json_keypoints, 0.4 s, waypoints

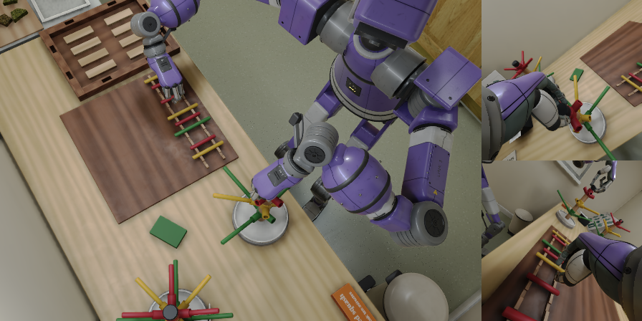R 399 -378 70, 11 14 -98, 18 97 16, 14, tips 15 32 124, 23 61 126, 6 61 125, -10 40 66. L 466 62 261, -16 1 -99, -95 26 16, 23, tips 14 -23 124, 23 -60 125, 6 -63 125, -10 -43 55. Base. Camera 817 237 1266, -32 -25 -92, -72 69 6
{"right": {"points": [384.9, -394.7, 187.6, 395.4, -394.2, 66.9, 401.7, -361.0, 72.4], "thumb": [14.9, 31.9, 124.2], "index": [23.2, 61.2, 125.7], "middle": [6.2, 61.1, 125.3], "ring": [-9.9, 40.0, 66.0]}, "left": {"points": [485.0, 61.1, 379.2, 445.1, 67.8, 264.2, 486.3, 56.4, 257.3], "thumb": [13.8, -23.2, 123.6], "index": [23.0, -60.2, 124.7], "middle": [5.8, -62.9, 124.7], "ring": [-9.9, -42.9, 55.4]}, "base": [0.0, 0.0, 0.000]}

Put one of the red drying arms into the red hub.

{"right": {"points": [386.4, -413.7, 170.5, 386.2, -413.8, 49.3, 393.0, -380.4, 54.2], "thumb": [15.0, 32.1, 124.1], "index": [23.3, 61.5, 125.7], "ring": [-9.9, 40.1, 65.5]}, "left": {"points": [487.3, 60.6, 374.3, 453.0, 65.9, 258.6, 480.1, 58.4, 253.7], "thumb": [16.0, -53.6, 112.8], "index": [21.8, -52.7, 122.3], "middle": [6.0, -52.1, 120.8], "ring": [-9.9, -42.9, 55.3]}, "base": [-0.1, -0.1, 0.000]}
